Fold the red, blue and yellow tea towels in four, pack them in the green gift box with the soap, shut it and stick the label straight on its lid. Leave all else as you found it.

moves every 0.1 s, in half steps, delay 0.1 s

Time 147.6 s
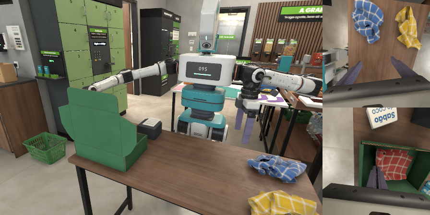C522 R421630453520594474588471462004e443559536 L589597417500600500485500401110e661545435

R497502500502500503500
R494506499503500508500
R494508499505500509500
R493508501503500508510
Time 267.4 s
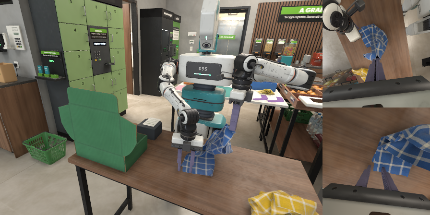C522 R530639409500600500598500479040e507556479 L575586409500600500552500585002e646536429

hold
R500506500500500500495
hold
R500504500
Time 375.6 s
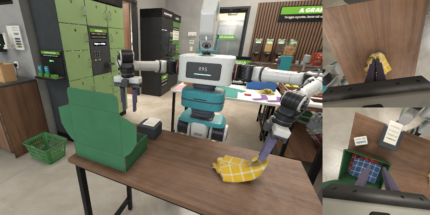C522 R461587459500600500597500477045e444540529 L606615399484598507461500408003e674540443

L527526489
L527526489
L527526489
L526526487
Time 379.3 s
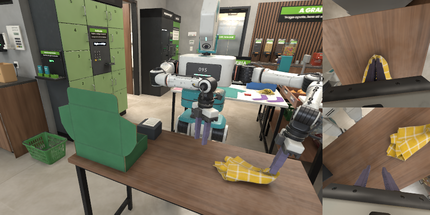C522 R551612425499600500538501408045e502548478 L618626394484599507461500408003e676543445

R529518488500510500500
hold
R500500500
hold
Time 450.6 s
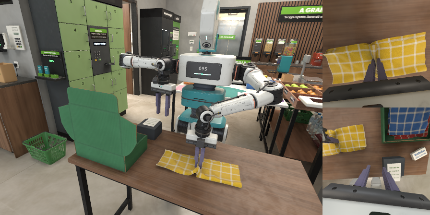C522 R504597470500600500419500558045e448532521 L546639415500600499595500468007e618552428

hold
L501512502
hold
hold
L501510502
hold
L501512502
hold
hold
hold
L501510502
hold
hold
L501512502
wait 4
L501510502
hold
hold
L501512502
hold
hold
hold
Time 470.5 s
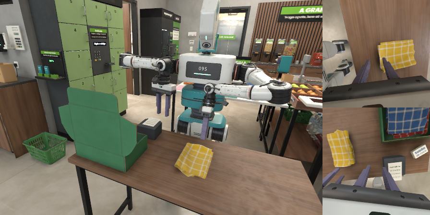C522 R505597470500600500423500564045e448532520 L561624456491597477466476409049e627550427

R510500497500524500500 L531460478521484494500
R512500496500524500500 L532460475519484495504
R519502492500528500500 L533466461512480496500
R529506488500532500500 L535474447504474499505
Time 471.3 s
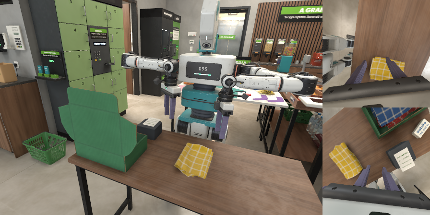C522 R514599467500600500458500591045e454530511 L576610439497600495498495400073e652542431

R531508488500534500500 L534476440500472500500
R531506488500534500500 L534476440500472500504
R531506488500532500500 L533474441501470502500
R531506488500532500500 L534474443501470502505
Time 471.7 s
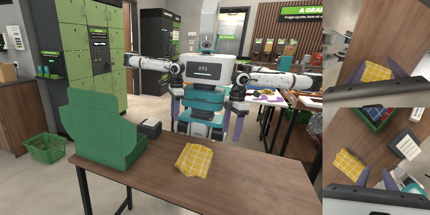C522 R522600463500600500486500599045e460530504 L585603425498600495522495403081e662540435

R531508488499534498500 L536474442500472500500
R531506488499534498500 L534474443500472500504
R531506488500532500500e526492477 L533474441500470500500e513486507
R530506489500530500500 L531476445500472500500
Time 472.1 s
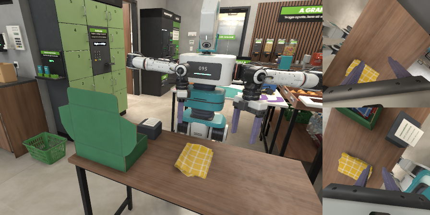C522 R528602461500600500509500600045e463530500 L591598413498600495541497409090e665539437

R518504494500520500500 L520486467498484501500
R506502498
L500500500
hold
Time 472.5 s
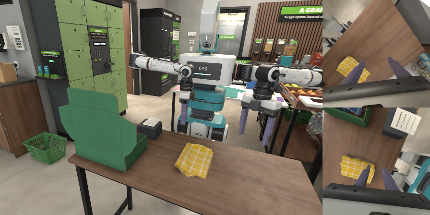C522 R532603460500600500524500597045e467529497 L596595406498600495552497415090e666537438

R503502498
R518520491500504500500
R536538484500510500500
R544546481500512500500
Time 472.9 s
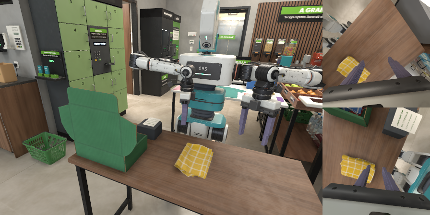C522 R534604459500600500525500597045e469530495 L596595406498600495552497415090e666537438

R545548480499512498500
R545548480497512500500
R544546481497510500500
R538546483499508498500
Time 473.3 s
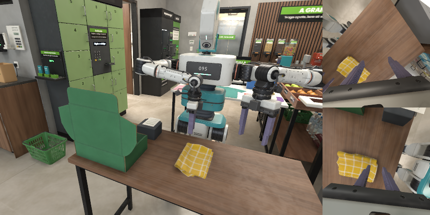C522 R543615454500600500534500594045e477536488 L596595406498600495552497415090e666537438

R532546485500506500500e532520483
R532546485500504500500
R529544488500504500500
R518538494
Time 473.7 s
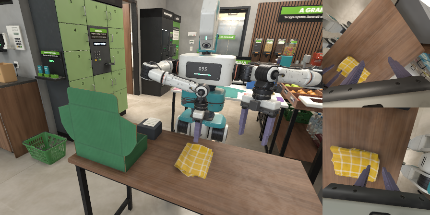C522 R552627451500600500539500592045e487543483 L596595406498600495552497415090e666537438

R506530498
R500524500
R500524500
R500524500
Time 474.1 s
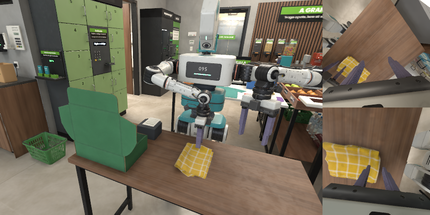C522 R554633450500600500539500592045e489547482 L596595406498600495552497415090e666537438

R500524500
R500514500
R500504500
hold
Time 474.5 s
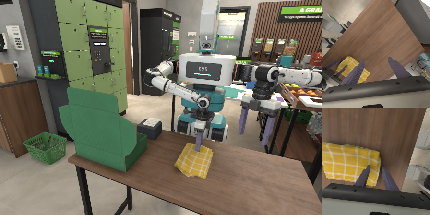C522 R554637450500600500539500592045e489549482 L596595406498600495552497415090e666537438

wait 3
R500502500
R500504500
R500506500
R500506500
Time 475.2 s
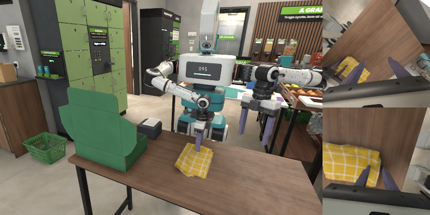C522 R554638450500600500539500592045e489549482 L596595406498600495552497415090e666537438

R500506500
R500504500
R500504500
R500504500500500500493
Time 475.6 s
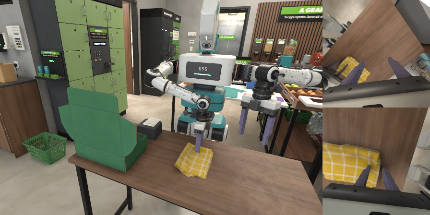C522 R554639450500600500539500592045e489550482 L596595406498600495552497415090e666537438

R500504500
hold
hold
hold
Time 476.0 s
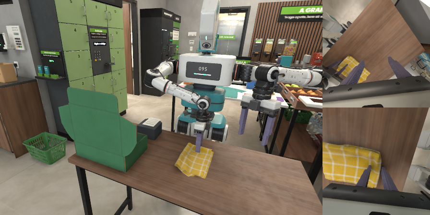C522 R554639450500600500539500592038e489550482 L596595406498600495552497415090e666537438

hold
R500504500500500500494
R499504498
R498504497502500499494
R496504495
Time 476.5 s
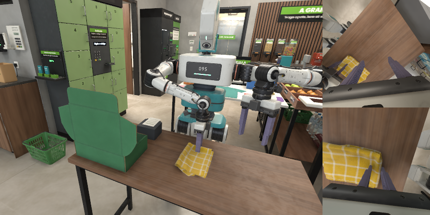C522 R554639450500600499539501592032e489550482 L596595406498600495552497415090e666537438

R496504495500500500493
R496506495
R496506495500500500493
R496506495
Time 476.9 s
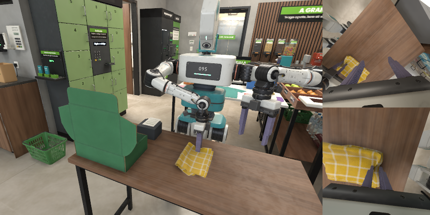C522 R553639448500600499539501592014e489550482 L596595406498600495552497415090e666537438

R496506495500500500494
R495506494
R495506494501500502494
R495506494501500502494
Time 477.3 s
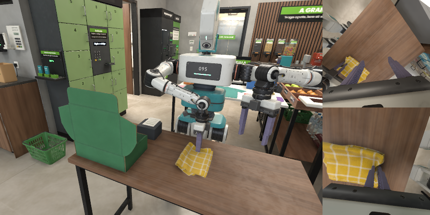C522 R553639448500600499539501592012e489550482 L596595406498600495552497415090e666537438

R495508494500500500495
R495506494500502500495
R496506495500502500495
R498508497
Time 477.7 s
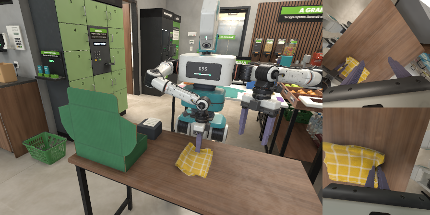C522 R552639447500600499539501592010e489550482 L596595406498600495552497415090e666537438

hold
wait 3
R498490497
R496480495
R496474495
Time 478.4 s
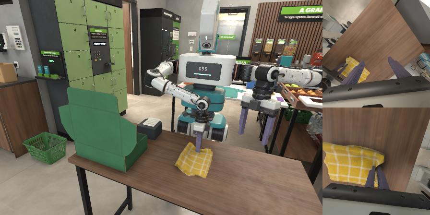C522 R552638446500600499540501592009e489550482 L596595406498600495552497415090e666537438

R498472497
R499470496503500500500
R498468494
R493460491500504500500
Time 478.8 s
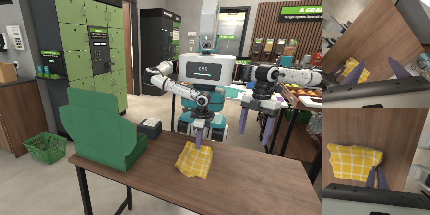C522 R552631445500600500540499592009e489546482 L596595406498600495552497415090e666537438

R483454485500508500500
R481450482500510500500
R481450482500510500500e491470505
R482448481500508500500e497466502
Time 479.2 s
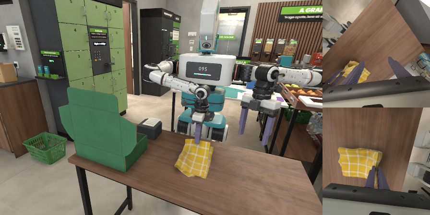C522 R549622442500600500544500590009e487542483 L596595406498600495552497415090e666537438

R480448480501508502500
R481450482500510500500
R482450481500510500500
R481450482500510500500
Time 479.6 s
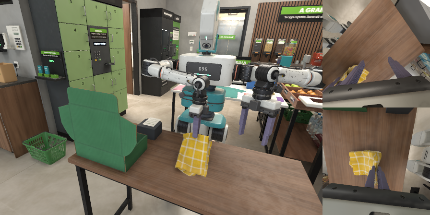C522 R544610438500600500551500586009e485535484 L596595406498600495552497415090e666537438

R482448481500508500500
R481450482501508502500
R481450482500510500500
R470454485500516500500
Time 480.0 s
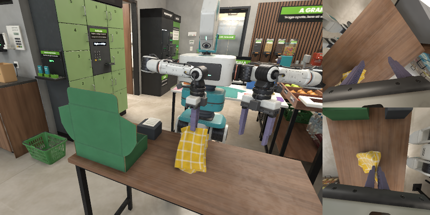C522 R540599434500600501556499583009e485531485 L596595406498600495552497415090e666537438

R461458490500522500500e484476512
R458460492499524498500e478474517
R455460492499522498500
R455462492502522499500
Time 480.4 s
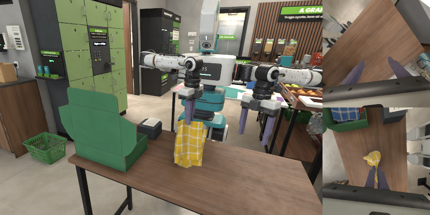C522 R533590431501600500568499574009e482526487 L596595406498600495552497415090e666537438

R457460490502524499500
R458460492499524498500
R458460492499524498500
R457460490499524498500
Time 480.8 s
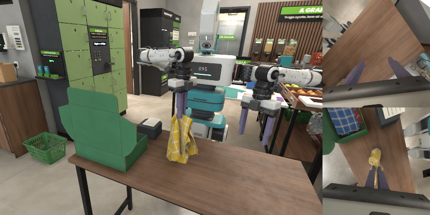C522 R523581430502600500580498560010e478522490 L596595406498600495552497415090e666537438

R458462492500524500500
R458472495502524499500
R459480496500526497500
R459486499499526496500
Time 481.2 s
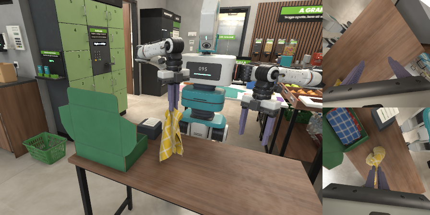C522 R514573428504600499590497544010e476520493 L596595406498600495552497415090e666537438

R459486499499526496500e481490518
R460486501502526496500
R460486501502528496500
R459486499500528497500
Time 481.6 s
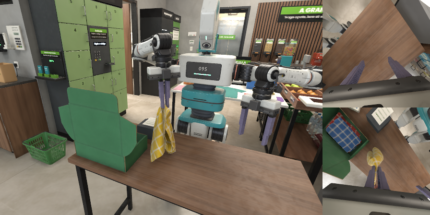C522 R503569428507600499597493523010e471518497 L596595406498600495552497415090e666537438

R458486498500526497500
R460486498500526497500
R459486499499528496500
R459486499499526496500
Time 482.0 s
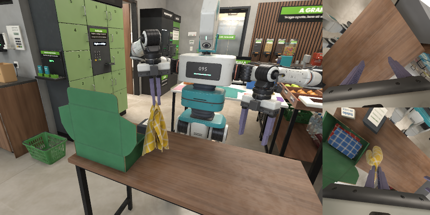C522 R494566427509600497600491502010e468518500 L596595406498600495552497415090e666537438

R460486501500524497500
R461492502502520496500
R462498504502516496500
R462502507500512497500
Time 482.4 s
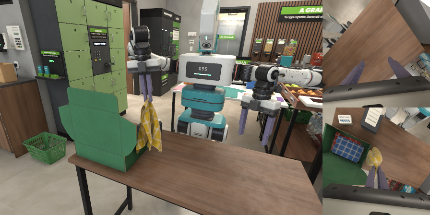C522 R485564428512599495598487485010e465518502 L596595406498600495552497415090e666537438

R463502508500512497500e485498520
R465502507499512496500
R464500506499512496500
R464502506502512496500
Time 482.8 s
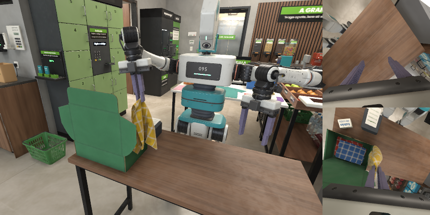C522 R477564429515599494596484476010e462519506 L596595406498600495552497415090e666537438

R465502507502510496500
R480500503499506498500
hold
hold
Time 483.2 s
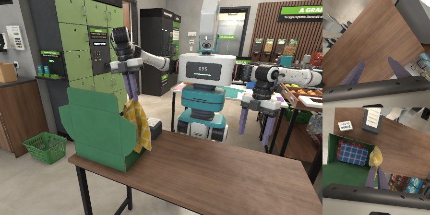C522 R471564430517598493594482470010e460519507 L596595406498600495552497415090e666537438

R500500500
hold
hold
hold
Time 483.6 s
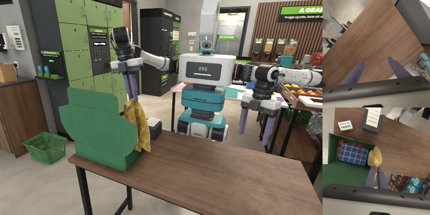C522 R471564430516598493594483470010e460519507 L596595406498600495552497415090e666537438

R484500502500504497500
R469502506502510496500
R462502507501512494500
R467500506500512497500
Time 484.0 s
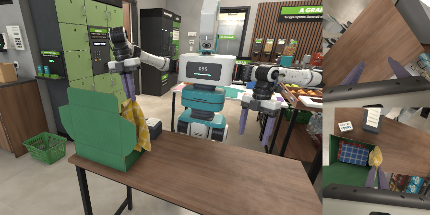C522 R468564431518598493592481466010e460520508 L596595406498600495552497415090e666537438

R480500503
R493500501500502500500
hold
hold
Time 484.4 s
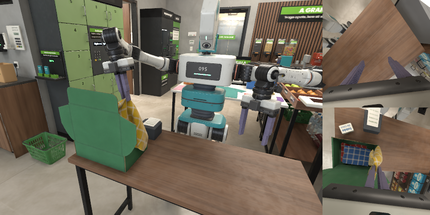C522 R463565432519598492590480461010e459521508 L596595406498600495552497415090e666537438

hold
hold
hold
hold
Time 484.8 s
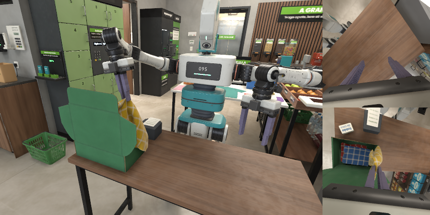C522 R463565432519598492590480461010e459521508 L596595406498600495552497415090e666537438

hold
hold
hold
hold
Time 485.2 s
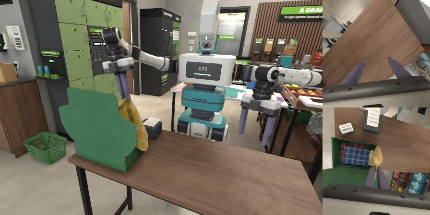C522 R463565432519598492590480461010e459521508 L596595406498600495552497415090e666537438

hold
hold
R501496502
R506484501500500503500
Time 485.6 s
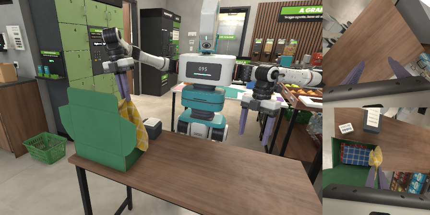C522 R463565432519598492590480461010e459521508 L596595406498600495552497415090e666537438

R510470503498500504500
R512464503498500504500
R511464501499502506500
R511464501499502506500e511474501
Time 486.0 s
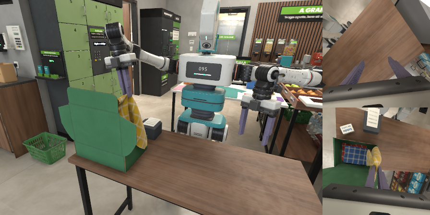C522 R465558432516598491590482461010e460517509 L596595406498600495552497415090e666537438

R511464501499500506500
R511462501498500504500
R514466502498500504500
R532478503499500506500
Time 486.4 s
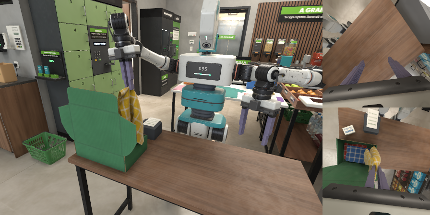C522 R468551432512599490591485461010e462513509 L596595406498600495552497415090e666537438

R552490502
R560494502501500502500
R558496500501500502500
R558496500501500502500e515486493
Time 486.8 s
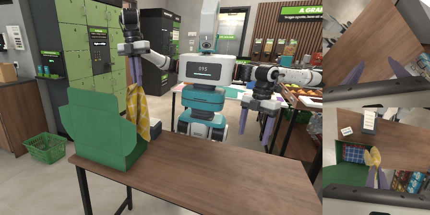C522 R479548433509599490591488460010e464510508 L596595406498600495552497415090e666537438

R560496502
R560494502501500502500
R560494502501500502500
R560496502501500502500
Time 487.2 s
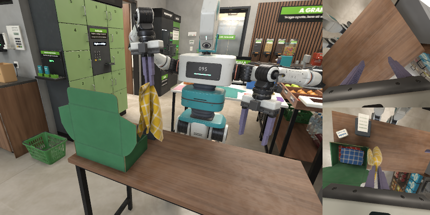C522 R490547433507599491591489460010e467508507 L596595406498600495552497415090e666537438

R560498502501500502500
R558500506502500499500
R555504512
R555508515502498496500e507492499
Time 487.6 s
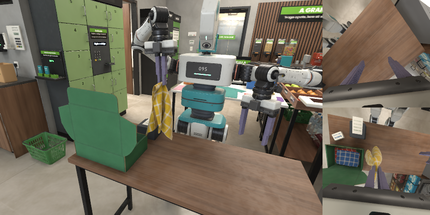C522 R504546434506599492591491460010e471506504 L596595406498600495552497415090e666537438

R555508515
R555506515502500496500
R555506515
R555508515502500496500
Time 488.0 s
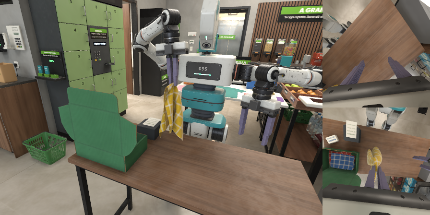C522 R516548437508599493591489460010e473505503 L596595406498600495552497415090e666537438

R554508514502500496500
R554508514
R557506514499500496500
R557506514501500494500
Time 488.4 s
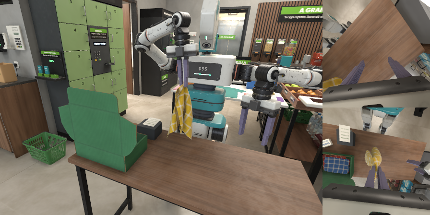C522 R530550441511599494591488460010e477505500 L596595406498600495552497415090e666537438

R551506513
R532504508
hold
hold
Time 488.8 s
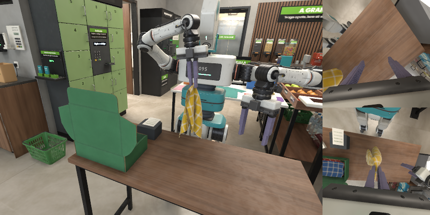C522 R538551443512599494591486460010e479505499 L596595406498600495552497415090e666537438

hold
hold
hold
hold
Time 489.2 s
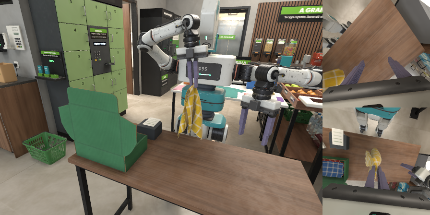C522 R538551443513599494591486460010e479505499 L596595406498600495552497415090e666537438

hold
hold
hold
hold
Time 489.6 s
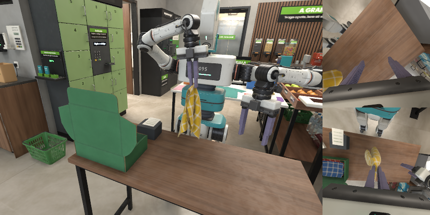C522 R538551443513599494591486460010e479505499 L596595406498600495552497415090e666537438

hold
hold
hold
hold
